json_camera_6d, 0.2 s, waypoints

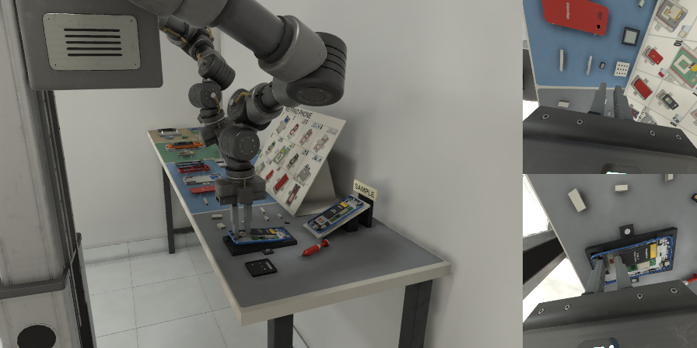R -47 129 928, 1 96 29, 94 -11 33, 18. L -95 -44 1179, 32 86 41, 88 -42 21, 15. Base. Camera 430, 0 -96 -29
{"right": {"position": [-0.047, 0.129, 0.928], "rotation": [-0.348, -0.265, 0.899, 0.937, -0.111, 0.330], "gripper": 0.018}, "left": {"position": [-0.095, -0.044, 1.179], "rotation": [-0.351, -0.297, 0.888, 0.882, -0.424, 0.207], "gripper": 0.015}, "base": [0.000, 0.000, 0.000]}

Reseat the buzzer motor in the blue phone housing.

{"right": {"position": [-0.046, 0.133, 0.929], "rotation": [-0.347, -0.265, 0.900, 0.938, -0.112, 0.329], "gripper": 0.020}, "left": {"position": [-0.094, -0.044, 1.179], "rotation": [-0.351, -0.297, 0.888, 0.882, -0.424, 0.207], "gripper": 0.015}, "base": [0.000, 0.000, 0.000]}
